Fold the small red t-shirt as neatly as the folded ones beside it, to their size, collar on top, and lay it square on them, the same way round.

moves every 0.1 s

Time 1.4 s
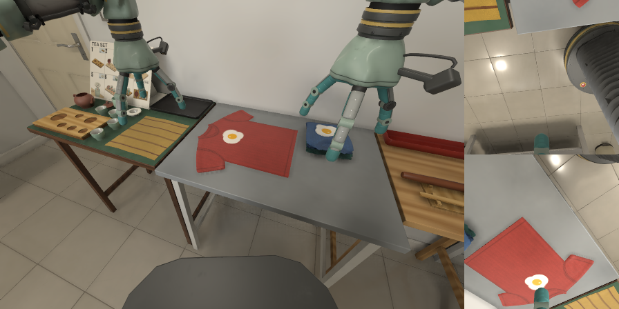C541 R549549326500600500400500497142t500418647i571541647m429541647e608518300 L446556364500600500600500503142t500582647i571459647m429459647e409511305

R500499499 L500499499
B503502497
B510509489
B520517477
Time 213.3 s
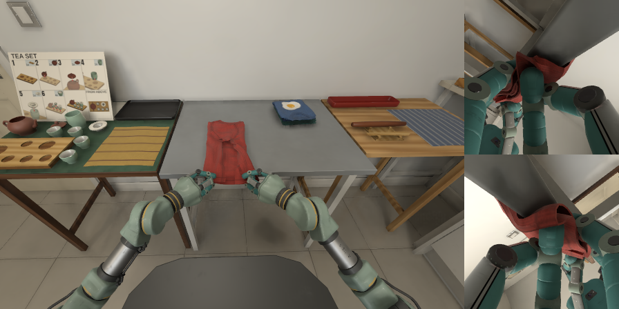C542 R512618360435517574435539435031t500513636i526513651m527492624e590633263 L484619359561518577432462563019t500494640i523489652m521504629e411634259

Rt500509493m498493500 Li449528460m501509496
Rt500508495i449472462m497494502 Lt500487490m502510496
Rt500506497i449472463m499497501 Lt500487490i448528460m504506495
Rt500504497i455476470m495500504 Lt500492494i454525467m499503500
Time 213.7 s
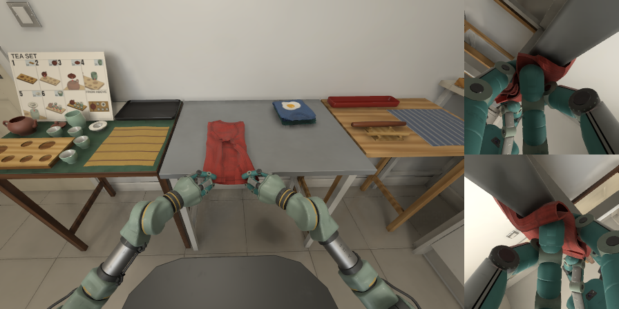C542 R512618360435517574435539435031t500513637i526513652m528493626e590633263 L484619359561518577432462563024t500490637i522489652m525506626e411634259

R499487501t500496502i463480482m485506513 L502484502t500499500i464519481m488496511
R498488501t500479509i481491493m468515520 L502485502t500519508i484507492m471486519
R498490501t500480508i480490494m468511520 L502487502t500516508i483508494m471490520
R498494501t500483505i479489491m469511515 Lt500517506i481509491m471489516
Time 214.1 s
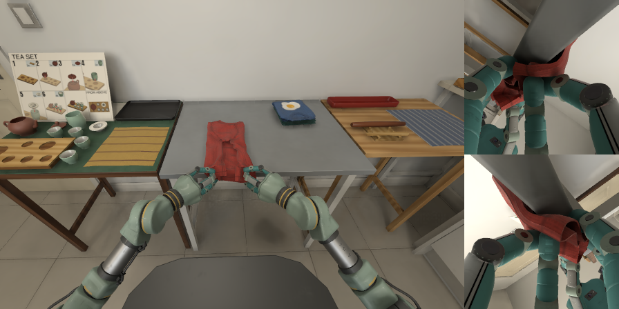C542 R510621361435515574435540435019t500493646i532518654m508502640e588638264 L482622359561516578432461561016t500506645i530483654m508497639e410639259

R498498500i470484489m481506509 L501496501t500510503i473514489m478492511
Rt500496500i469483487m484505505 L501497501t500506500i473514486m483494505
R499499499t500497500i465481484m493501502 L501498500t500503500i469517484m492500502
R499499499t500492500i468483482m491503500 Lt500506500i472516483m493499500
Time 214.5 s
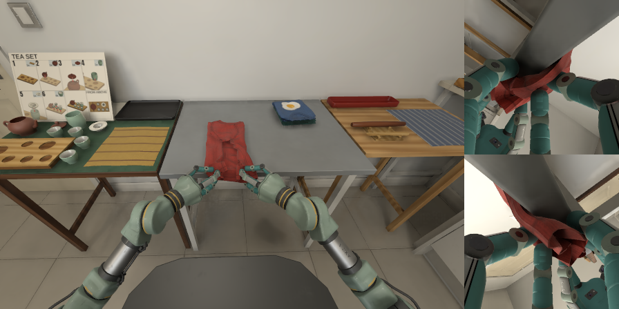C542 R512617361435515575435540436024t500487646i530517652m489507647e589633263 L484618360561515578432461562023t500513646i527484651m489492647e412634260

Rt500496500i464480480m497500500 L500496499t500503500i469518481m497501500
R499497498t500491500i470483480m492504500 L500495498t500509500i475514482m492496500
Rt500497500i467482480m497502500 Lt500503500i471517482m497498500
R500496497t500492500i473485481m492505500 L499494497t500510500i477514484m492495500
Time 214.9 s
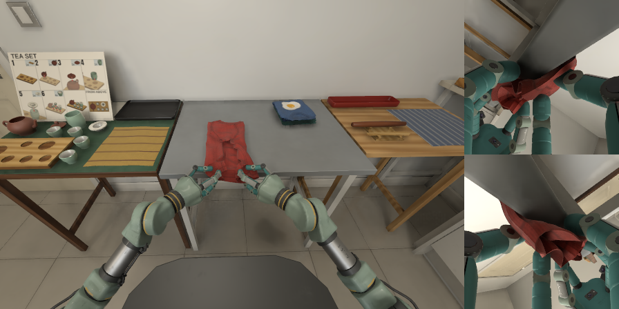C542 R512618360435514575435540436032t500480646i528516649m483510646e589634262 L485619359561515578432461561030t500520647i526484648m483490647e412634258

Rm494503500 L499494497t500506500i476514485
Ri472485482
Rt500497500i472485484m497502500 Lt500502500i486509492m497498500
Rt500497500i505503504m497502500 Lt500502500i512494507m497498500
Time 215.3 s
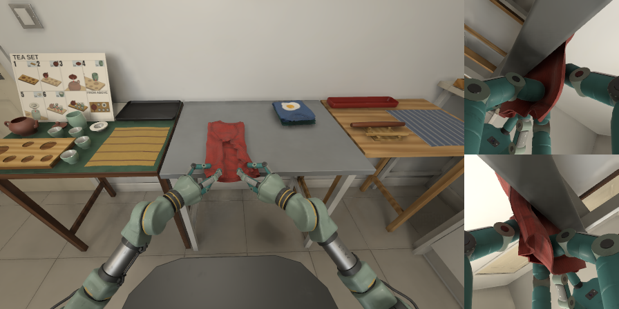C542 R510621361435512575435541436020t500474646i502502633m478513646e588638264 L483621360561513578431460560022t500526647i506497636m478487647e411639259

Ri519510512 L500504500i518490511
R500502499499500500500i521511512 Li516491509m498499500
Rt500499500i514507506 Lt500501500i510494504
Rt500497500i509505502m498501500 Lt500503500i506496502m497499500
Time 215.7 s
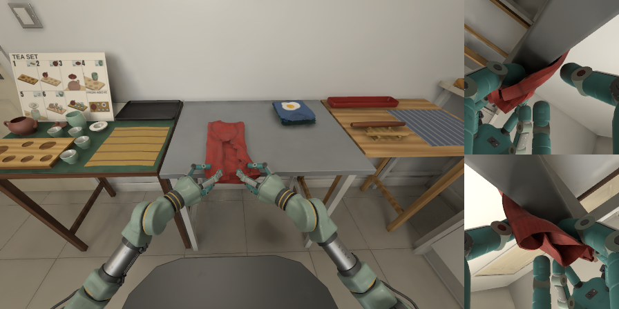C542 R510622361435513575435540436039t500472646i523513646m476514647e588638264 L483622360561513578431460560039t500528647i523487646m476486647e411639259

Rm498501500 L500499498
Lm498499500
Rt500498500m498501500 Lt500501500i502499500m499499500
Rt500497500i502502500m497502500 L500498498t500503500i503498500m498498500
Lm498499500
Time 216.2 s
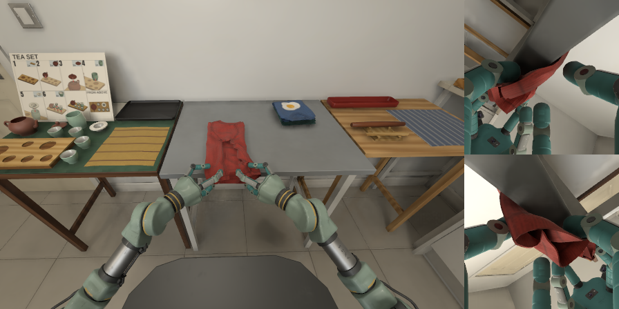C542 R510622361435513575435540436047t500469646i527515646m473516647e588639264 L483622360561513578431460560046t500531647i527484647m473484647e411639259

R500499498m498501500 Li502499500m498499500
Rt500498500i502501500m498501500
Rt500497500i503501500m498501500 Lt500503500i503499500m497499500
Rm498501500 Li502499500
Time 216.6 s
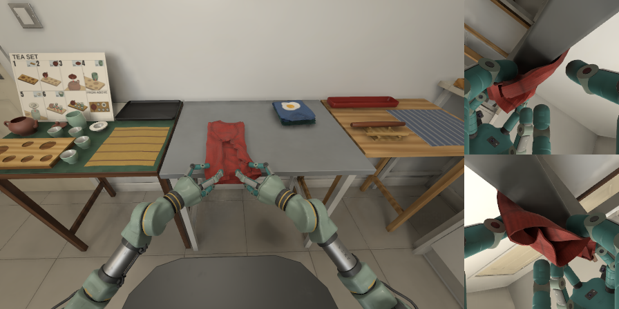C542 R510622360435513575435540436052t500466646i529517646m471517647e588639263 L483622360561513578431460560051t500534647i529483647m471483647e411639258

Lt500502500m498499500
Rt500498500i502501500m498501500 Lt500501500i501499500
Rt500498500i502502500m497501500 Lt500502500i503498500m498498500
Rt500498500
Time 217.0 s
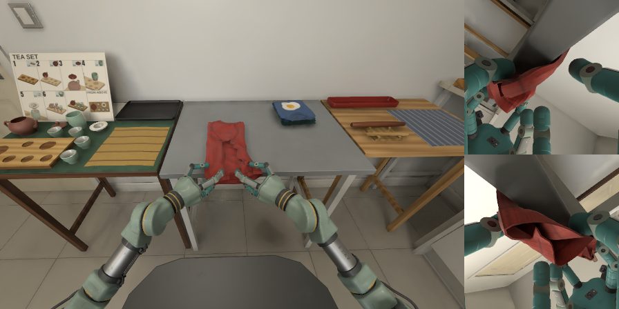C542 R510622360435513575435540436058t500463646i532519646m468518647e588639263 L483622360561513578431460560057t500537647i532482647m469482647e411639258

L501499498t500502500
Rt500498500i502501500m499501500 Le504502499
R500498498m499501500 Lt500502500m498499500
L500498499t500501500
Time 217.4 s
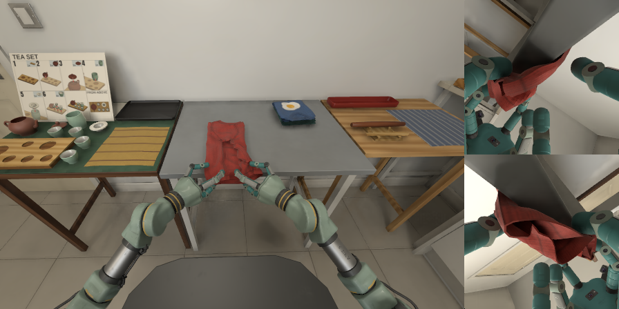C542 R510622360435513575435540436062t500461646i534520646m467519647e588639263 L483622359561513578431460560061t500539647i533481647m467481647e412640258

hold
L499498499
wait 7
R499498500i499499500m501500500 Lt500499500i498501500m502501500
Rt500508498i490494497m511494497 L500498500t500494499i492504498m508505498
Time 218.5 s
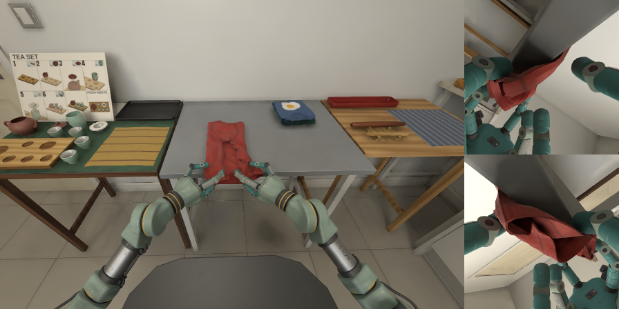C542 R510622360435513575435540436062t500461646i534520646m467519647e588639263 L483622359561513578431460560060t500538647i533481647m467480647e412640258

Rt500519495i477487492m523487491 Lt500497500i497502500m503502500
Rt500529489i467481483m534480482 L500497500t500493499i491505498m508505498
R500498499t500523491i473484486m527484486 Lt500485495i482510493m518510493
Rt500511497i488493496m511493496 Lt500498500i497502500m503502500
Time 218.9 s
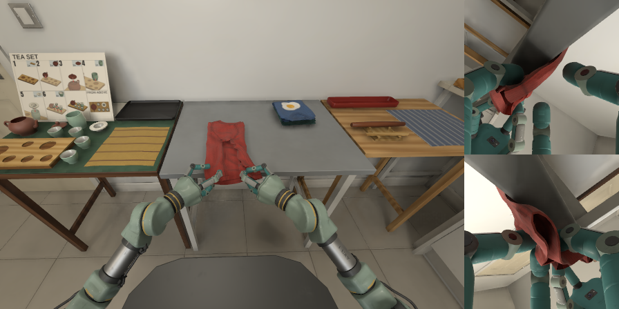C542 R510622360435513575435540436003t500487638i508503636m493502635e588639263 L483622359561514578431460560032t500527644i519489643m480488643e412640258

Rt500498504i500502505m499502505 Lt500494499i493504498m507504498
R500497499t500496505i502503505m497504506 Lt500503503i507496504m494497504
Rt500494504i505505505m495505505 L500498499t500500501i500500501m500500501
Rt500490504i511507505m489507505 Li505497502m496498502
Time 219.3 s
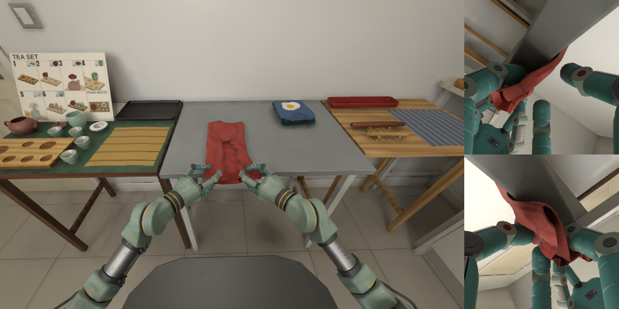C542 R510622360435513575435540436013t500483643i511506642m489506642e588639263 L483622359561513578431460560036t500528646i522487646m478487646e412640258

Rt500474506i505503504m495503504
Rt500469504i484491495m515492495 L500498500
Rt500504494i459476480m541477480 Lt500501501i502499501
Rt500515493i467481486m533481486 Lt500498501i499501501m501501501
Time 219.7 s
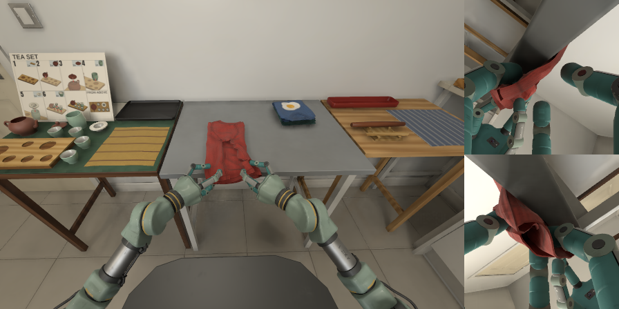C542 R510622360435513575435540436017t500466646i507497645m493497644e588639264 L483622360561513578431460560040t500529646i525486646m476486646e412640258

R500498499t500513499i496501499m504501499 L500498499t500496499i495503498m505503498
Rt500497503i495507500m505507500 Lt500498500i498501500m501501500
Rt500498502i491505497m508505497
Rt500499500i492501498m508501498
R500498499t500501500i494500498m506501498 Lt500499500i499501500m501500500
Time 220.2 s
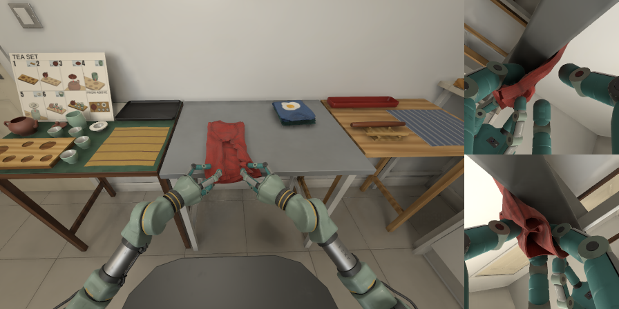C542 R510621360435513575435540436014t500472645i508501647m492501647e588639264 L483621360561513578431460560036t500526647i523487646m478487646e412640258

Rt500502500i501505499m499505499 L500498498t500492497i491505496m509505497
Rt500504501i509509500m490509500 Lt500497499i497502499m503501499
R500498499t500505501i512510500m488510500 Lt500492497i490506496m509505496
Rt500503501i512508500m488508500 Lt500501501i501500501m500500501
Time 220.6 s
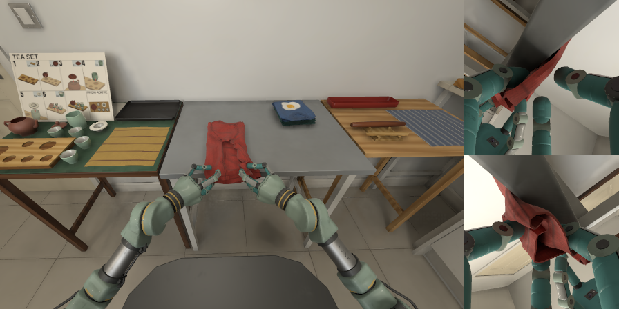C542 R510621360435513575435540436022t500475646i514508647m486508646e587639264 L483621359561513578431460560024t500521645i517490644m483490644e412640258

Ri507504500m494504500 Lt500496499i494503498m506504498
Lt500504502i506497503m495497503
hold
Rt500503499i496498499m503498499 Lt500502501i503498502m497498502
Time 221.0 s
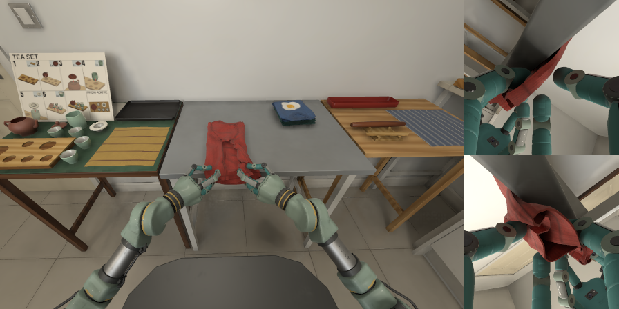C542 R510621360435513575435540436031t500476647i520512647m480511646e588639264 L483621359561513578431460560025t500522646i518490646m483490645e412640258

R500498499t500509496i489494495m510494495 L500498499t500496499i495503498m505503498
Rt500514494i483490491m517491491 Lt500499499i497501499m502501499
Rt500512495i484491492m515491492 Lt500494498i492505497m508504497
Rt500514493i483490489m517490489 Lt500502501i502499501m498499501
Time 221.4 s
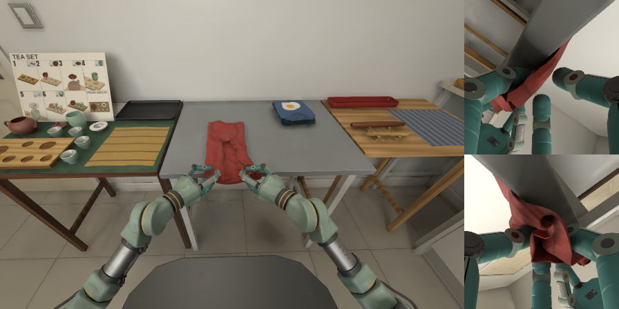C542 R510621360435513575435540436005t500488642i508504641m491504641e588639264 L483621359561514578431460560020t500520645i515491645m485491645e412640258

R500498498t500511495i485492491m514492492 L500498499t500494498i493504497m507504497
Rt500509496i487494492m513494493 Lt500501502i502498502m497499502
Rt500507497i489495494m511495495 Lt500497499i496502499m503502499
R500498499t500506498i491496496m509496496 L500498499t500492497i489506495m510506495
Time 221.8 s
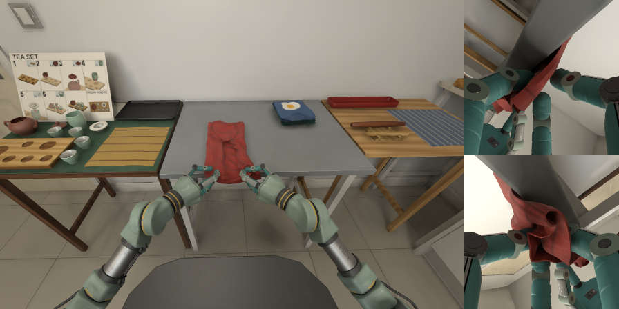C542 R510621360435513575435540436003t500489642i508504642m492504641e588639263 L483621359561513578431460560016t500518645i513492645m487493645e412640258

Rt500504499i493497497m506497498 Lt500486493i483510490m517510490
Rt500510496i486493492m513493493 Lt500484491i480512486m520511486
Lt500488494i482509488m517508489
R500498500t500517490i478488484m521489484 L500498500t500483490i476512482m523511483
Rt500518490 L500497500t500482489i474513480m525512481
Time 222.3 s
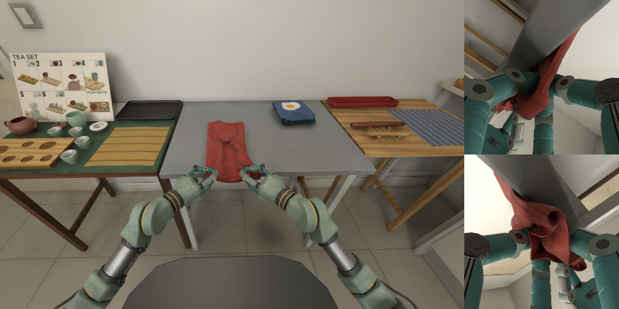C542 R510621360435513575435540436003t500489643i508504643m492504642e588639264 L483621359561513578431460560002t500510642i509497643m492498642e412640258

R500497501t500520488i475487480m525487481 L500497501t500482488i474514479
Rt500521487i474486479m525486480 L500497501
R500497501m526485479 Lt500481488i473514479m525512480
R500498501i474485478 L500498501
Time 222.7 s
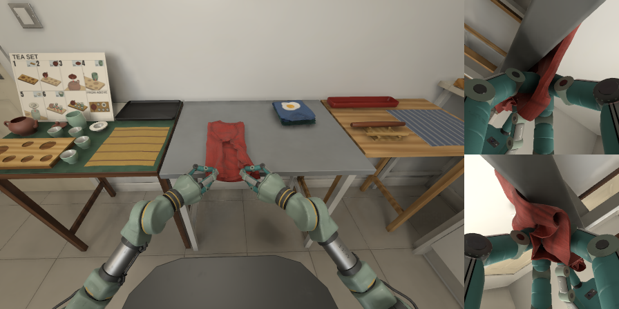C542 R510620360435513575435540436003t500490644i508504643m492504643e587638264 L483620360561513578431460560002t500510642i509497643m492498642e412639259

R499498501 L500498501
hold
Lm526512480
hold
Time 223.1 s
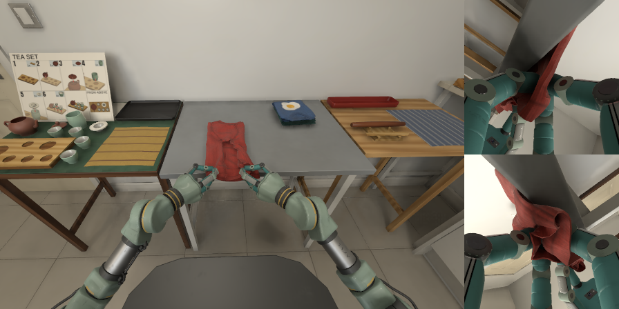C542 R510620361435513575435540436003t500490644i508504643m492504643e587638265 L483620360561513578431460560002t500510643i509497643m492498642e412639259

Li473514478
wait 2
R500496499496500500500 L500496499497500500500
R500493499493500500500 L499493498494500500500
R499489498491501500500 L499489498492500500500
R499488498490501500500 L499488497491500500500
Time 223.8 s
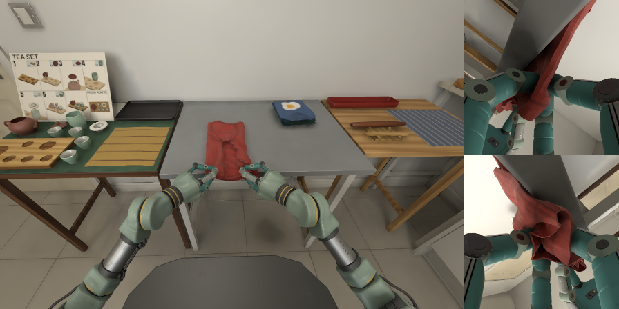C542 R510619361435518574434536434003t500490644i508504643m492504643e587638266 L482619360561518577431464563002t500510643i509497643m492498642e412639261

R499487498490500500500 L499487498490500500500
R499487498490500500500 L499487498490500500500
R499487498490500500500 L500487498490500499500
R499487498490500500500 L500487498490500500500
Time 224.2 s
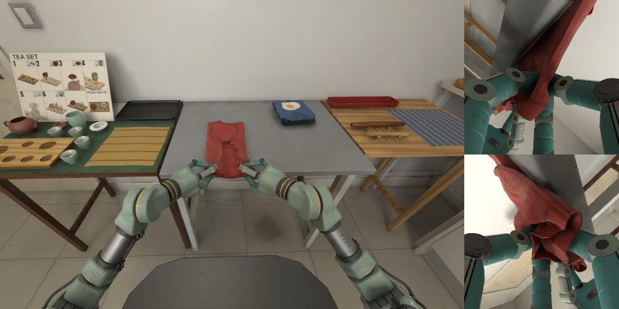C542 R509616360435526572434529430002t500490644i508504643m492504643e587636271 L482616360561526575431471566002t500510643i509497643m492498642e411636266

R499486498490500500500 L500486497489500499500
R499485498489500500500 L499484497489500500500
R498483498488500500500 L499483498488500500500
R498482498488500499500 L499483498488500500500
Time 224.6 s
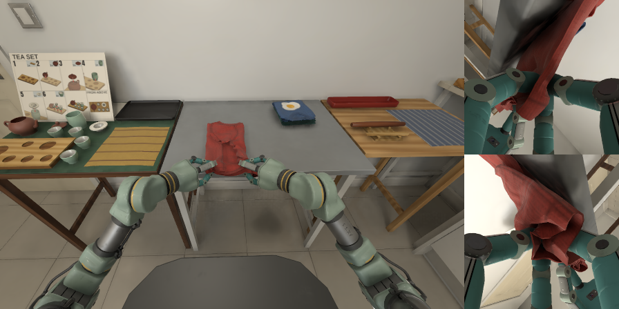C542 R509612360435534568434520427002t500490644i508504643m492504643e587632278 L482612359561534572431479569002t500510643i509497643m492498642e410633272

R498482498488500499500 L499482498488500500500
R499481498488500499500 L499481498488500500500
R499481498487500500500 L499480498488500500500
R498480498487500500500 L499480499488500500500
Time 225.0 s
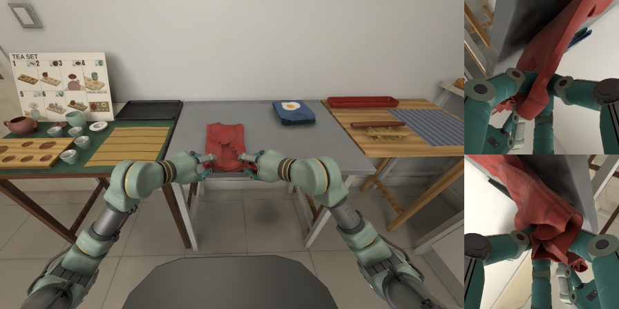C542 R509607359436543563434511426002t500490644i508504643m492504643e588626286 L482607358561543567431488571002t500510643i509497643m492498642e408627280

R498480498487500500500 L499480499487500499500
R498480498488500500500 L499480499487500499500
R499480498488500500500 L499480498487500500500
R499480498488500499500 L499480498488500500500
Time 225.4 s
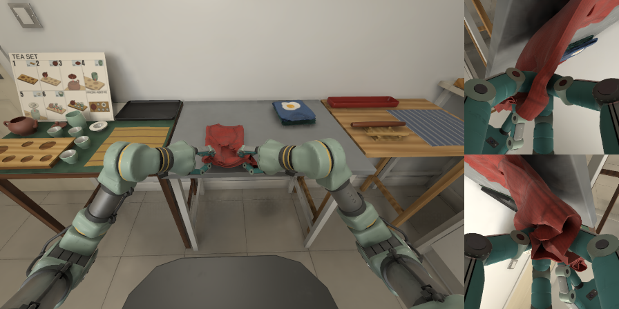C542 R508601359436551557434501425002t500490644i508504643m492504643e588619295 L481601358561551560430498572002t500510643i509497643m493498642e407620288

R499481499488499499500 L499480498488501500500e495472524
R499481499488499499500e501472524 L499481499488500500500e494471522
R499482499488500500500e503471522 L499482499488500500500e493469521
R499483499488500500500e504470521 L500483499488500500500e494470520
